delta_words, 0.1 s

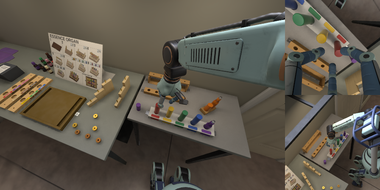R 107 431 280, 1 100 -1, -99 1 11, 40, tips 0 -28 146, 25 14 147, -24 14 146. Base. Camera 594, 0 81 59, 100 0 0

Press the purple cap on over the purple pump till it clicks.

R left 50 down 12 away 17 tipleft 1 open 1t500500500i500500500m500500500 B500500500
